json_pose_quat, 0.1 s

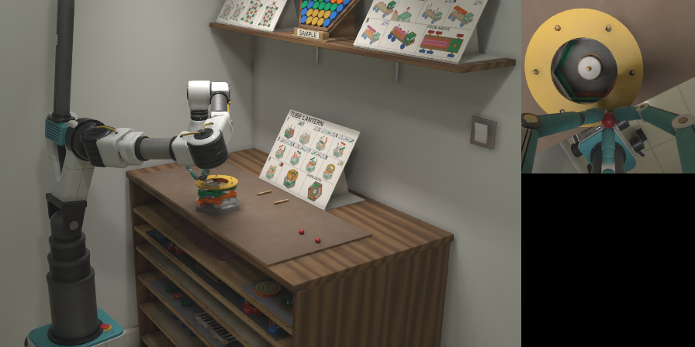R 392 -261 133, 0 0 -100, -90 -44 0, 13, tips 0 -12 200, 12 7 199, -12 7 200. Base. Camera -819 -2055 863, 60 73 -32, 77 -63 0
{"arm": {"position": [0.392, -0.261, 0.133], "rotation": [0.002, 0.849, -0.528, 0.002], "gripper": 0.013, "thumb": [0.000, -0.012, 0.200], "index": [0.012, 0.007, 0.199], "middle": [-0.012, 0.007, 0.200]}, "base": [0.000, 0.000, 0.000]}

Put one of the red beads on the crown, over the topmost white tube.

{"arm": {"position": [0.393, -0.260, 0.131], "rotation": [0.001, 0.850, -0.527, 0.001], "gripper": 0.000, "thumb": [0.000, -0.008, 0.198], "index": [0.006, 0.003, 0.197], "middle": [-0.006, 0.004, 0.198]}}
